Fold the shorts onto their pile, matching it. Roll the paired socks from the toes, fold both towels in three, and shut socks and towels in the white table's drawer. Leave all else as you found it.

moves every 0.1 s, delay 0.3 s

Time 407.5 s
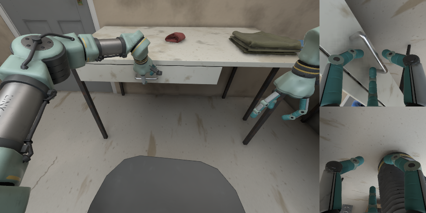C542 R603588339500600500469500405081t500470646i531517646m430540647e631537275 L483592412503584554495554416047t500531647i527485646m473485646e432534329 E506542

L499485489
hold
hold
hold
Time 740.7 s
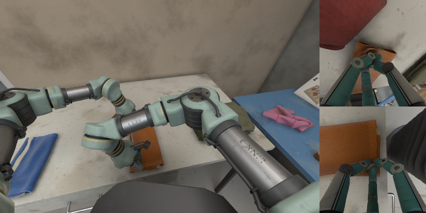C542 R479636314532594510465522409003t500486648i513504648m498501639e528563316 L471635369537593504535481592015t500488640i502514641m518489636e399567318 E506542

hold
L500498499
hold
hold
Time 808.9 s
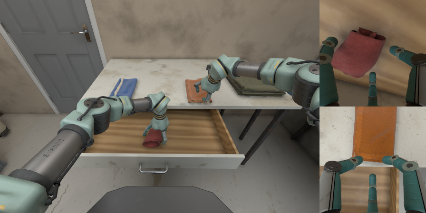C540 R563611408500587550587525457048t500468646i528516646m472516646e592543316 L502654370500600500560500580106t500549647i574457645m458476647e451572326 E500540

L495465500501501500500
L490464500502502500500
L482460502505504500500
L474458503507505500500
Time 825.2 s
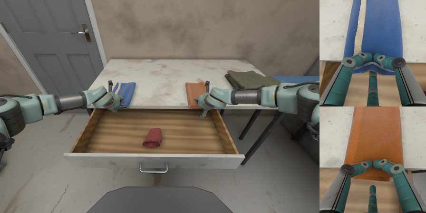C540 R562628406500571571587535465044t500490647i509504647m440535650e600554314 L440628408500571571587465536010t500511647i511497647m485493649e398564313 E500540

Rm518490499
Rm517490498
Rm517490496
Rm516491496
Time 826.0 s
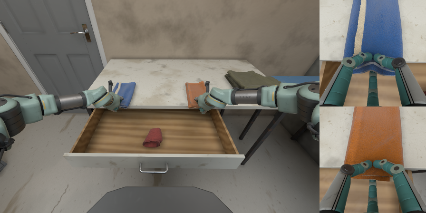C540 R562628406500571571587535465014t500490647i509504647m479512648e600554314 L440628408500571571587465536010t500511647i511497647m485493649e398564313 E500540

Rm513493495
Rm513493494
hold
hold
hold
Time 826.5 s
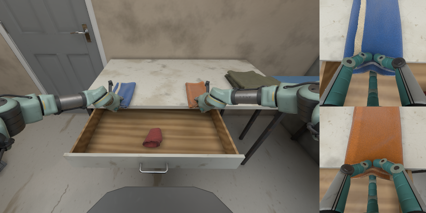C540 R562628406500571571587535465009t500489648i511503647m487507647e600554314 L440628408500571571587465536010t500511647i511497647m485493649e398564313 E500540

R500499496 L500499496
R499500493 L500499493
R499500489 L500499489
R498500486499500500500 L499500486
R498500484 L500500484
R497500483 L500501483499500500500
R497501482499500500500 L500501482
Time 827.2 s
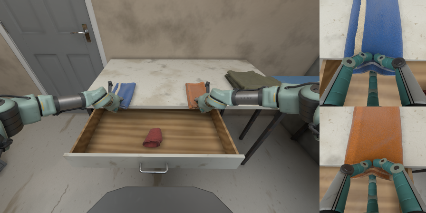C540 R562628404500571571587535465009t500489648i511502647m487507647e602553313 L440628405500571571587465535010t500511647i511497647m485493649e397564312 E500540

R498501482 L499501482
R497502482498500500500 L499502482498500500500
R497504481 L500504481
R496507481498500500500e500500500 L500507481497501500500
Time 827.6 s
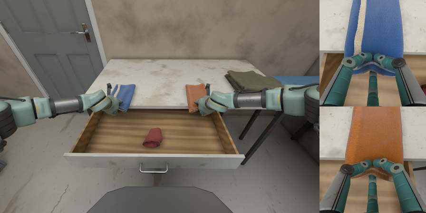C540 R561629399500571570587535464009t500489648i511502647m487507647e604553312 L440628400500571570587465536010t500511647i511497647m485493648e394564310 E500540

R496510480497500500500 L500510480
R496512480497500500500 L500513480497500500500
R496513480497500500500 L500514480497500500500
R497514480497500500500 L500514481497500500500
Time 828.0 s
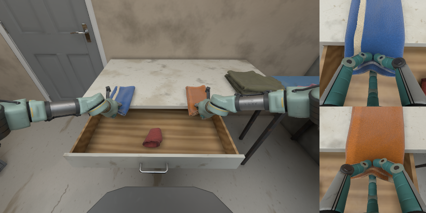C540 R560631393500573568586534463009t500489648i511502647m487507647e605553311 L440631395500573568587466536010t500511647i511497647m485493648e391564308 E500540

R498514482497500500500 L500513482497500500500
R497511485497500500500 L500511485497500500500
R498509488 L500509488
R498506492
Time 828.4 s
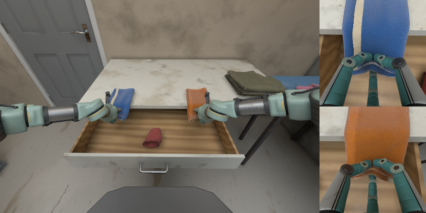C540 R559635387500575566586533462009t500489648i511502647m487507647e606554310 L439635389500575566587467537010t500511647i511497647m485493648e389566307 E500540

R499503495 L500502495499500500500
hold
L500499498
hold
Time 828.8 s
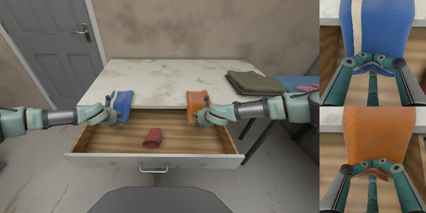C540 R558638385500576565586532461009t500489648i511503647m487507647e606555310 L439638386500576565587468538010t500511647i511497647m485493648e389567306 E500540

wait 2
R500501497499500500500 L500501497
R499504495 L500504495499500500500
R499507492498500500500 L500507492498500500500
R498510489498500500500 L500510490497500500500
R498511487497500500500 L500511487497500500500e501501501
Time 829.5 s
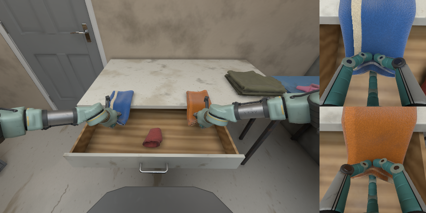C540 R558639384500577564586532461009t500489648i511503647m487507647e606556310 L439639386500577564587468538010t500511647i511497647m485493648e389567306 E500540

R498513486497500500500 L500513486497500500500e502504501
R498513485496500500500 L501513485497500500500
R498513485496500500500 L501512485496500500500
R498511485496500500500 L500511485496500500500
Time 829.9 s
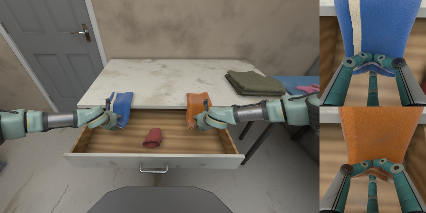C540 R557642381500578562586531460009t500489648i511503647m487507647e606557310 L439642382500579562587469539010t500511647i511497647m485493649e388568305 E500540

R498510485496500500500 L500510485496500500500
R498508485496500500500 L500508485496500500500
R499507486496500500500 L500507486496500500500
R499506486496500500500 L500505486496500500500
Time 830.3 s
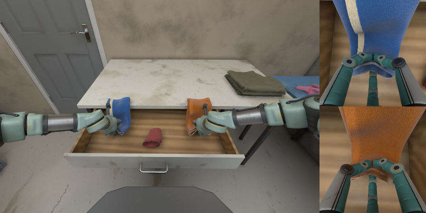C540 R557647377500581559586529459009t500489648i511503647m487507647e606559310 L439647378500581559587470540010t500511647i511497647m485493649e388570305 E500540

R499505486496500500500 L501505487495500500500
R499504486495500500500 L501504486495500500500
R499504486495500500500e496496503 L501504486495500500500
R499503486495500500500e496496503 L500503486495500500500
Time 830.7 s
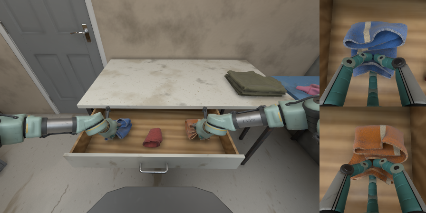C540 R556649373500583556586528458009t500489648i511503647m487507647e606560310 L439649375500583556587472541010t500511647i511497647m485493649e387570304 E500540

R499502486495500500500 L500502487495500500500
R499501487495500500500 L500502487495500500500
R500501487495500500500 L500501487496500500500
R500501486495500500500 L500501486495500500500
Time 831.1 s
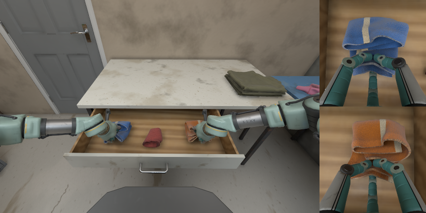C540 R556651368500586551586526456009t500489648i511503647m487507647e606558311 L439651370500586551587475543010t500511647i511496647m485492649e387569304 E500540

R500501485496500500500 L500500485495500500500
R500500484495500500500 L500500484495500500500
R500500484495500500500 L500500483495500500500
R500500485495500500500 L501500484495500500500
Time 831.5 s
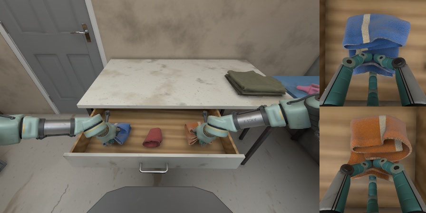C540 R556651364500589546586523455008t500489647i511503647m487507647e606557310 L439651366500589546587477544010t500511647i510496647m485492649e386569303 E500540

R499500484495500500500 L501500484495500500500
R499499486496500500500 L500499485496500500500
R500499487496500500500 L500499486496500500500e499495500
R500499489 L500499488
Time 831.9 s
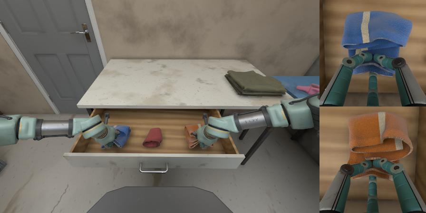C540 R556652360500591542586521454008t500489647i511503647m487507647e607557310 L439652361500591542587479545010t500511647i510496647m485492649e385568303 E500540

R500499491498500500500 L500499491497500500500
hold
R500499496499500500500
hold
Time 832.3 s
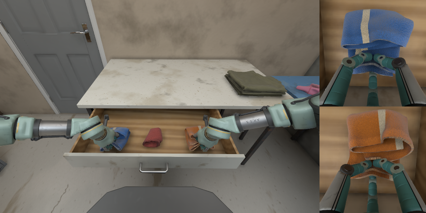C540 R555652356500592538586520453008t500489647i511503647m487507647e608556310 L439652358500592539587480546010t500511647i510496647m485492649e384567302 E500540

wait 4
L501498499
hold
hold
R500495501
R500491503
R500486506499500500500
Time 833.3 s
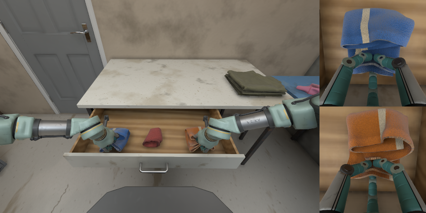C540 R555652355500593538586519453008t500489647i511503647m487507647e608556309 L439652357500593537587481546010t500511647i510496647m485492649e384566302 E500540

R500483507
R500480509
R500478510499500500500
R500476511
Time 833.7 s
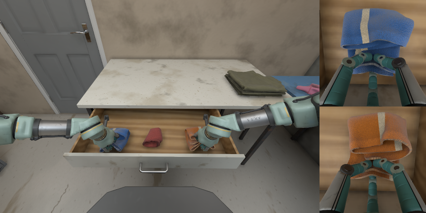C540 R555649357500593537586519453008t500489647i511503647m487507647e607554309 L439652357500593537587481546010t500511647i510496647m485492649e384566302 E500540

R500474511498500500500
R500474511e500490499
R500474511498500500500e500491499
R500474511498500500500
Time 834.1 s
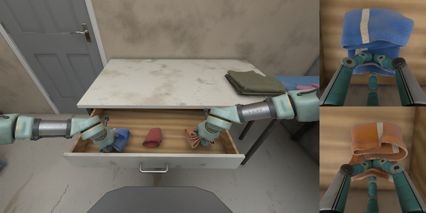C540 R555642360500593536586518453008t500489647i511503647m487507647e607549309 L439652357500593537587481546010t500511647i510496647m485492649e384566302 E500540

R501474511498500500500
R500473512498500500500
R500473513497499500500
R500472513
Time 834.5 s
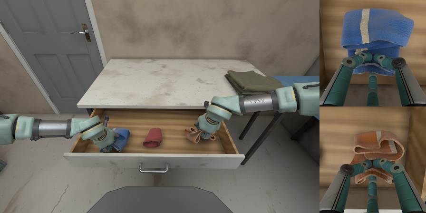C540 R555635364500594534586517452008t500489647i511503647m487507647e607546309 L439652357500593537587481546010t500511647i510496647m485492649e384567302 E500540

R500472513497500500500
R499472512497500500500
R500472511497500500500
R500472509
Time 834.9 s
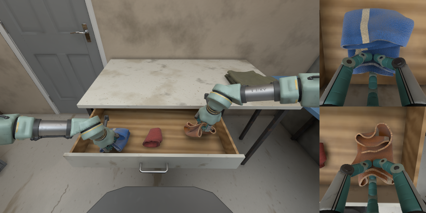C540 R556627368500595531586516452008t500489647i511503647m487507647e606542309 L439652357500593537587481546010t500511647i510496647m485492649e384567302 E500540

R500472507498500500500
R500472505498500500500
R500473503
R500472502498500500500
